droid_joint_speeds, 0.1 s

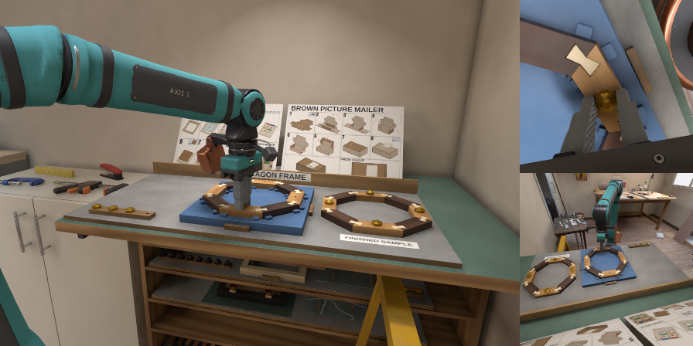R joints 13 -14 114 0 79 -100, 502 -103 65, 0 1 -100, -100 5 0, 22. Base. Camera -138 -461 338, 87 42 -26, 44 -90 1

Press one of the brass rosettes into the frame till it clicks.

[0.00, 0.00, 0.00, 0.00, 0.00, 0.00, 0.66, 0.000, 0.000, 0.00]
